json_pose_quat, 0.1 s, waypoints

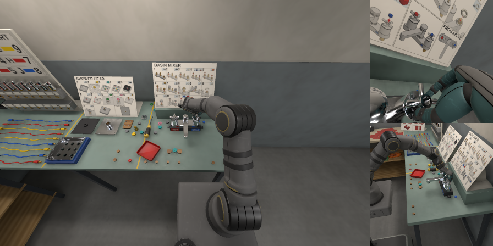R 581 76 920, 2 1 -100, 72 -69 1, 14, tips 14 20 104, 13 55 106, 6 38 53. Base. Head 0 50. Camera 17 159 1527, 64 0 -77, 0 -100 0
{"arm": {"position": [0.581, 0.076, 0.920], "rotation": [0.001, -0.920, -0.391, -0.012], "gripper": 0.014, "thumb": [0.014, 0.020, 0.104], "index": [0.013, 0.055, 0.106], "middle": [0.006, 0.038, 0.053]}, "base": [0.000, 0.000, 0.000], "head": [-0.001, 0.873]}

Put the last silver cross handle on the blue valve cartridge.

{"arm": {"gripper": 0.020, "thumb": [0.014, 0.016, 0.104], "index": [0.013, 0.061, 0.106], "middle": [0.006, 0.037, 0.058]}, "base": [0.000, -0.001, 0.000], "head": [-0.005, 0.875]}
